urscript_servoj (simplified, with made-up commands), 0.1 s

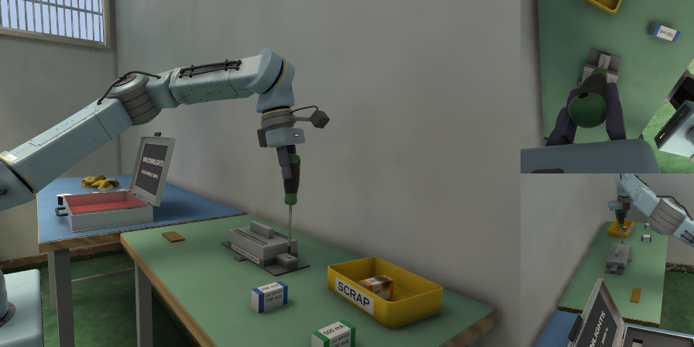R joints -19 55 -86 79 25 96 153, 599 -229 205, 11 -19 -98, -88 -47 -1, 31. Torso joints 430. Base. Camera 192 -733 278, 56 82 -12, 83 -56 1
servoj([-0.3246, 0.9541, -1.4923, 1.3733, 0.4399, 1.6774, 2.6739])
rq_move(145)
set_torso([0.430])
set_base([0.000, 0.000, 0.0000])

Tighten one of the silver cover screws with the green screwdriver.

servoj([-0.2633, 0.8491, -1.3338, 1.3626, 0.4382, 1.5922, 2.2767])
rq_move(176)
set_base([0.000, 0.000, -0.0003])
